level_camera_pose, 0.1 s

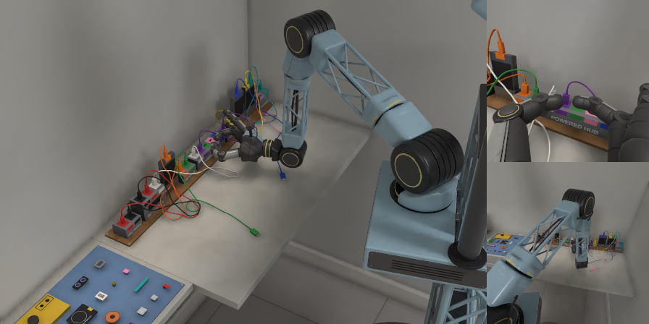R -124 1371 1891, -96 3 27, 27 -10 96, 14, tips 0 -20 157, 30 124 157, 0 18 160, -30 125 157. Base. Camera 2290, -1 61 79, 100 2 0
R469843723404503527527490596014t500500500i500500500m500500500r500500500 B500500500

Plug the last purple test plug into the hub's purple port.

R478839720404503527527490596013t500501500
